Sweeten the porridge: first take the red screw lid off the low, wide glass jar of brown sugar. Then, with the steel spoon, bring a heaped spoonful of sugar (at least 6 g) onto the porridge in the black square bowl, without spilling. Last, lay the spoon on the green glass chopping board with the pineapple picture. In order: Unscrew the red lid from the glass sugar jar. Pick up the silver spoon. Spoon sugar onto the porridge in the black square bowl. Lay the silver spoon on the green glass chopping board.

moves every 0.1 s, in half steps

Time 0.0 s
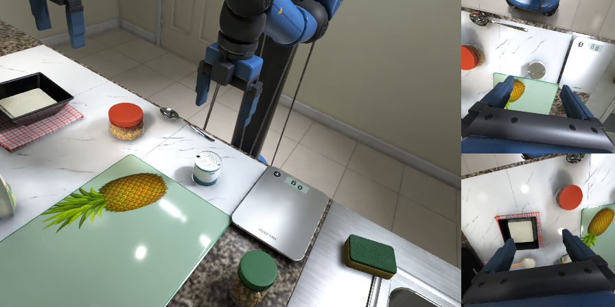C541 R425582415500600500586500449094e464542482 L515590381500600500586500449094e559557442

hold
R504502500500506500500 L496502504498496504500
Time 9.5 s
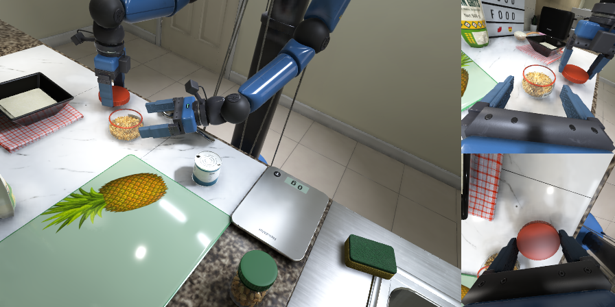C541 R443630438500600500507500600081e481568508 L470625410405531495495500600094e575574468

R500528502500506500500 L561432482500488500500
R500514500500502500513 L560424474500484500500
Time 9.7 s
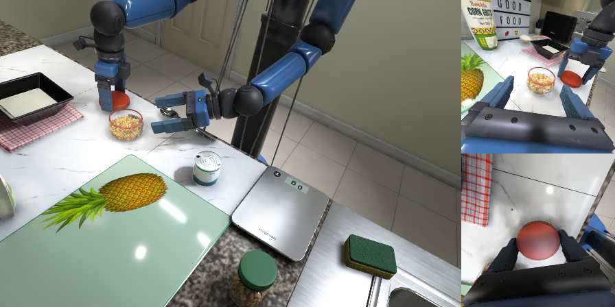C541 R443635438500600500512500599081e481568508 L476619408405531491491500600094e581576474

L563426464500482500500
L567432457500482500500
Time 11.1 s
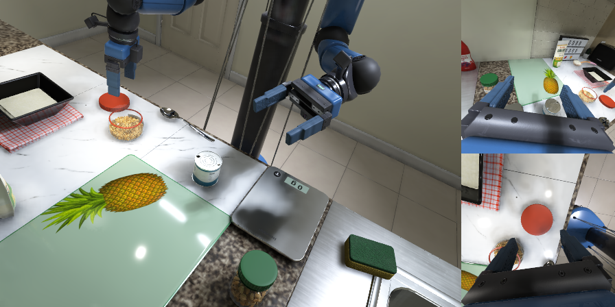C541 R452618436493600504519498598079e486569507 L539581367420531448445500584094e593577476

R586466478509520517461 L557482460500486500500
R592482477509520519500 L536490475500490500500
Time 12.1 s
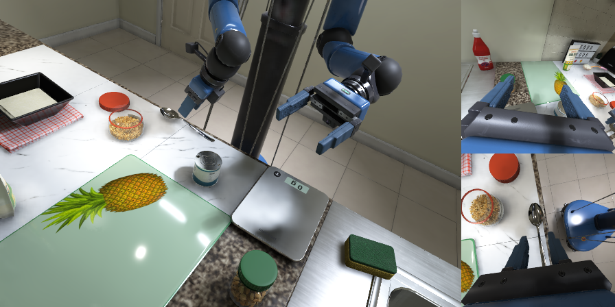C541 R496622425465591522551499586040e508561491 L548579360424530442439500579094e594577473

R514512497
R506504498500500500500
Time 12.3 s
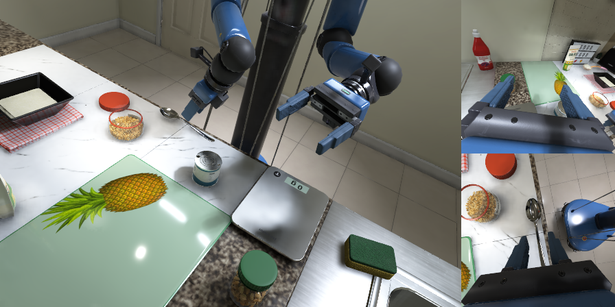C541 R498624424464591522552500586040e509560490 L548579360424530442439500579094e594577473

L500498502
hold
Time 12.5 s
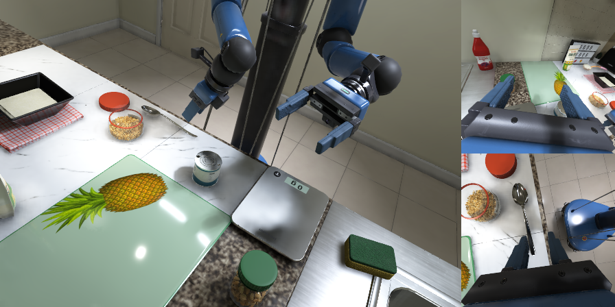C541 R499625424464591522552500586040e509560489 L547579360424530442439500579094e594577473

hold
R490500501
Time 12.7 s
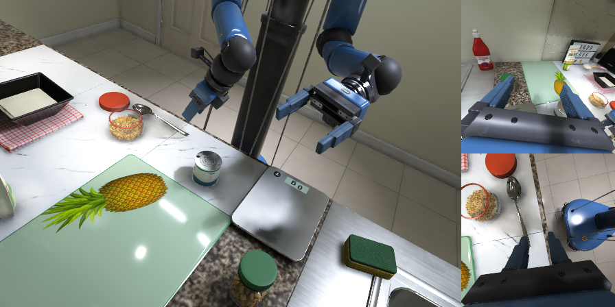C541 R499625424464591522552500586040e509560489 L548579360424530442439500579094e594577473

R478500502500498500500
R462500503500496500500
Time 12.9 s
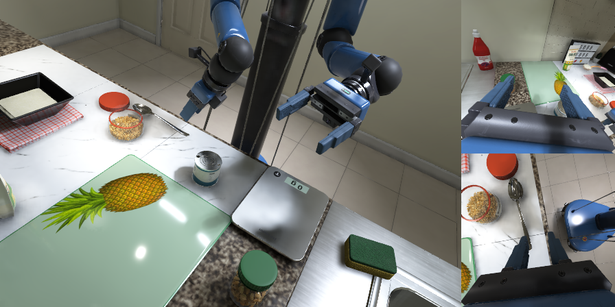C541 R496625424464591522551500586040e508560490 L548579360424530442439500579094e594577473

R448500504500494500500
R442500504500494500500
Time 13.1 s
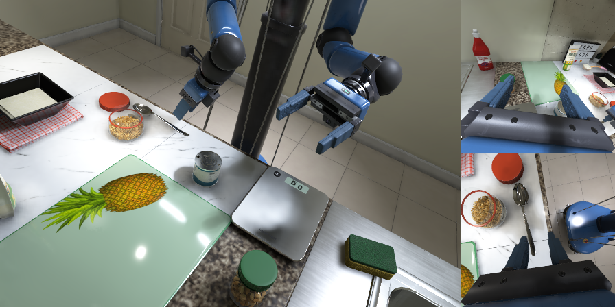C541 R491625424463591521549500587040e506561491 L548579360424530442439500579094e594577473

R446502502500496500500
R460500501500496500500
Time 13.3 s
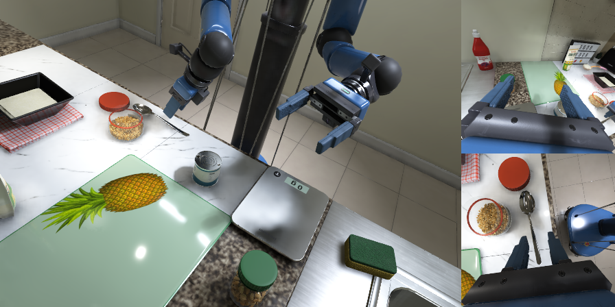C541 R485625425463591521548500588040e503562492 L547579360424530442439500579094e594577473

R474500502
R488500501
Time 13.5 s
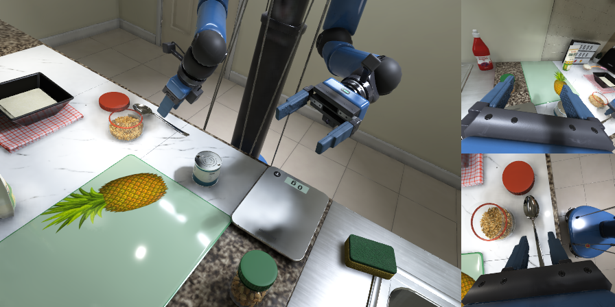C541 R482625425463591520547499588040e502562493 L547579360424530442439500579094e594577473

R496498500
R498498500
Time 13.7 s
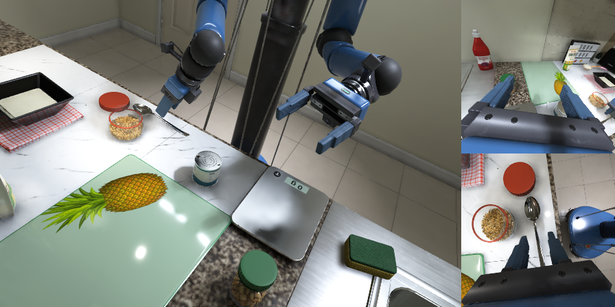C541 R481625425463591520547499588040e502562492 L548579360424530442439500579094e594577473

hold
hold
hold
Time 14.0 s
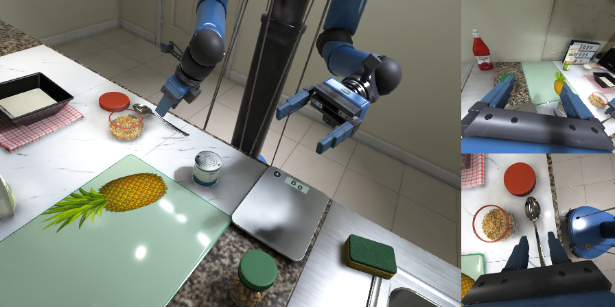C541 R481625425463591520547500588040e502562492 L548579360424530442439500579094e594577473

R504508498500498500500
R506516496
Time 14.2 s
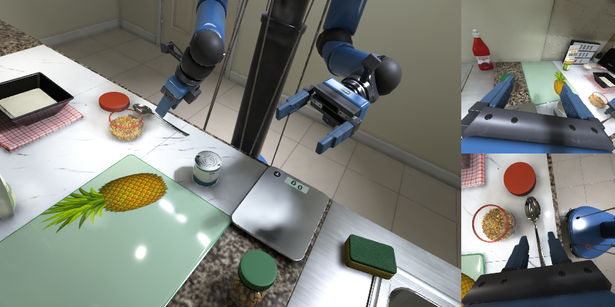C541 R481626425463591520546499589040e502562492 L548579360424530442439500579094e594577473

R509526493498498500500
R509530491498496500500
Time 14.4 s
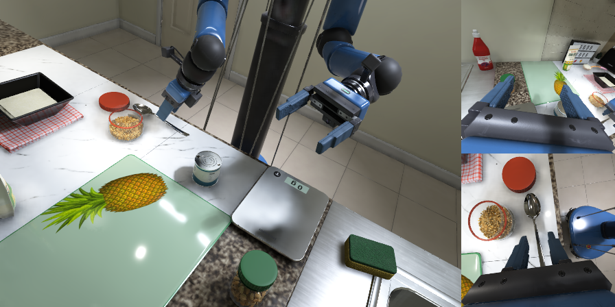C541 R482627424463591520546500589040e502561491 L548579360424530442439500579094e594577473

R506530494
R504526496
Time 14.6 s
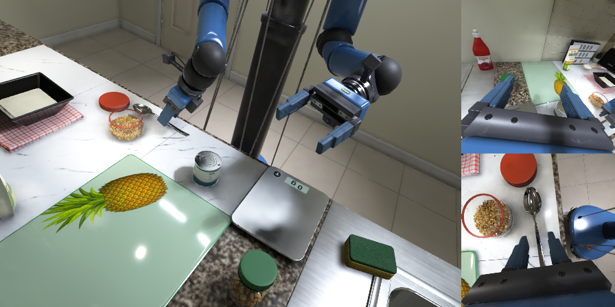C541 R483631423462591519545500589040e503561490 L548579360424530442439500579094e594577473

R502518498500500500500
R502510500500500500460
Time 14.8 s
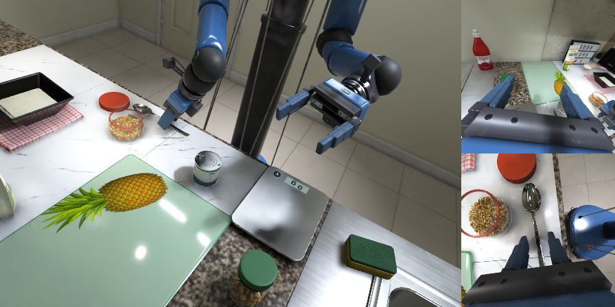C541 R483634423462591519545500589040e503560489 L548579360424530442439500579094e594577473

R500506500
R500502500
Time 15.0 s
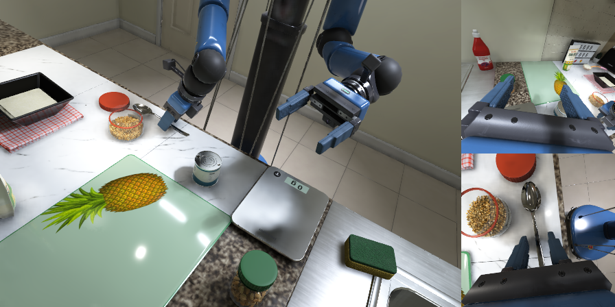C541 R483635423462591519545500589040e503559489 L548579360424530442439500579094e594577473

hold
hold
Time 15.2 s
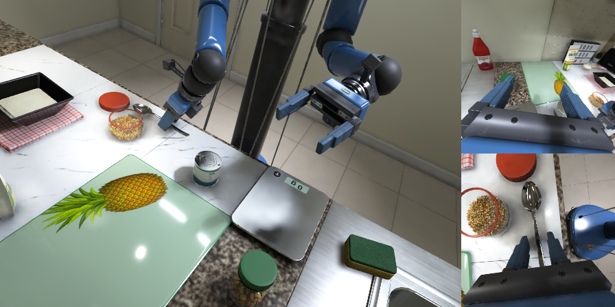C541 R483635423462591519545500589030e503559489 L548579360424530442439500579094e594577473

hold
hold
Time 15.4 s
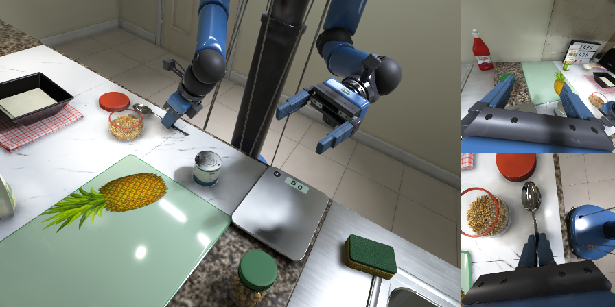C541 R483635423462591519545500589009e503559489 L548579360424530442439500579094e594577473

hold
hold
R500494500
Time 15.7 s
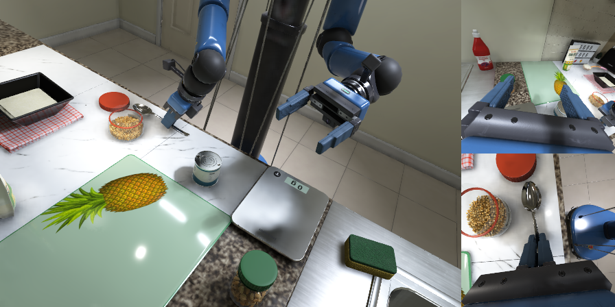C541 R483635423462591519545500589009e503559489 L548579360424530442439500579094e594577473

R500486500
R500468498
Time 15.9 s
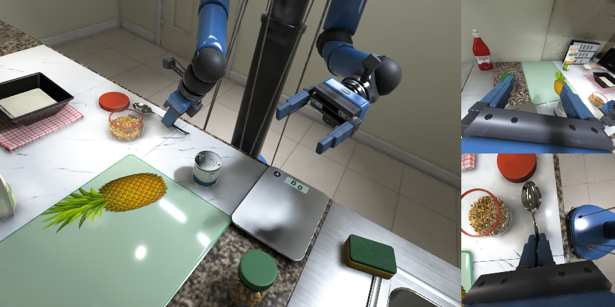C541 R483634423462591519545500589009e503560489 L548579360424530442439500579094e594577473

R500450494498500496500
R499432486495500490500
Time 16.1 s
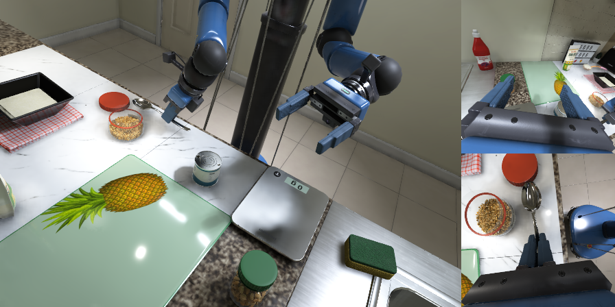C541 R483630422463591518545500590009e503561490 L548579360424530442439500579094e594577473

R498420476491500483500
R495418464488502475500
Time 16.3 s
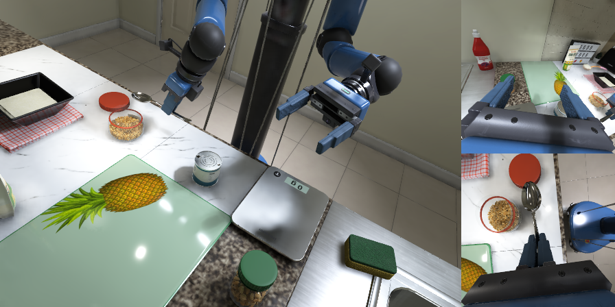C541 R483620420469594515545501590009e501561491 L548579360424530442439500579094e594577473

R491424453484502467500
R488438445483502463500
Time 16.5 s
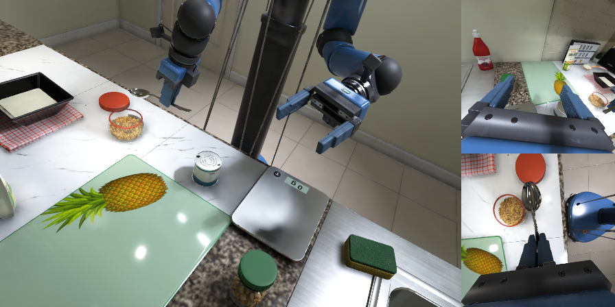C541 R482611415481598509545500589009e498559489 L548579361424530442439500579094e594577473

R486450441481500463500
R486466445482500465500 L500500500
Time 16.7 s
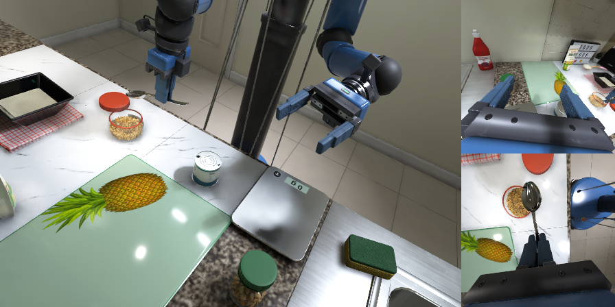C541 R481606408496600502545500589009e493556485 L548579360424530442439500579094e594577473

R485480451484502469500
R488490467488502477500
